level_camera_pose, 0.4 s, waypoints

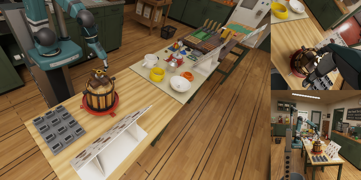R -154 482 655, -30 94 16, 83 34 -45, 96, tips 15 -13 123, 21 106 124, 4 105 125. Base. Camera 1585, 10 71 70, 99 -13 0
R461621414470594516583534455096t500500500i500500500m500500500 B500500500

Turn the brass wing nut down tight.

R456621403472594520577534446096m500504500
